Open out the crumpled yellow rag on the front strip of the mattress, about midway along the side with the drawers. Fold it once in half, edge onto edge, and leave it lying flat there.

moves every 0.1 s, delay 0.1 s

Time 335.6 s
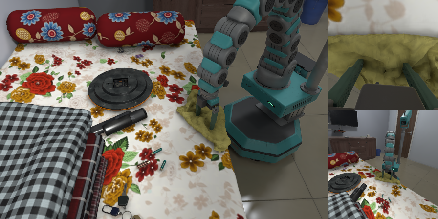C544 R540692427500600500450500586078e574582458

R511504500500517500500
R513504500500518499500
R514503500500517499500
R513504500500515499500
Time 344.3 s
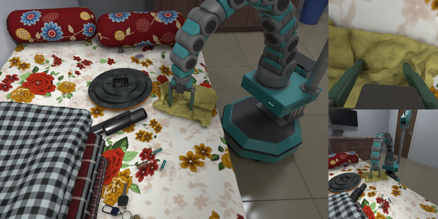C544 R516692448500600499404500527078e557586477

R498504487500504500500
R496504482501505500500
R496504481501505500500
R497504484500504500500
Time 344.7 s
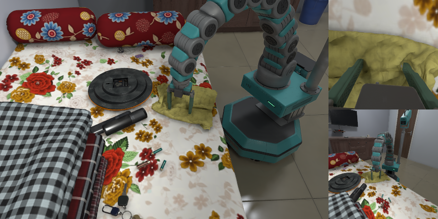C544 R515692442500600501406500533078e556587472

R498504490499503500500
hold
R500504499
hold
R500499501
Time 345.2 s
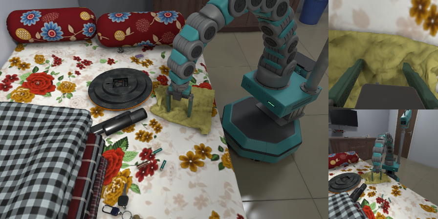C544 R514692439500600500407500536078e555588468

R500497500
R501494500500500500500
R503484500500501500497
R505472500500502500492
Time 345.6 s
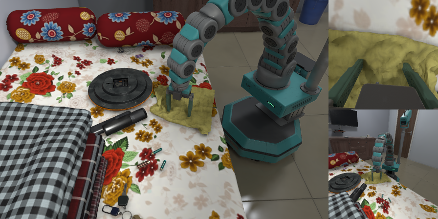C544 R514690438500600500407500537078e556587468

R509472501500506500500
R513481502500512500485
R517490503500516500500
R520493503500517500485
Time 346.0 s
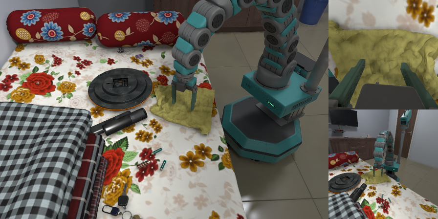C544 R519681439500600501412500548066e561581470

R521494502500517499500
R521494503500517499493
R521493503500517500500
R521493503500517500493
